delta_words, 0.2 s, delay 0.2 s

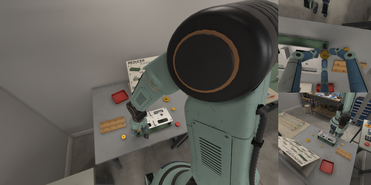R -4 628 251, 1 100 -1, -100 1 7, 29, tips 0 -23 146, 20 11 146, -20 11 146. Base. Camera 715, 0 76 65, 100 0 0

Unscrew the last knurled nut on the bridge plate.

R right 0 cw 55 open 1t500500500i500500500m500501500 B500500500
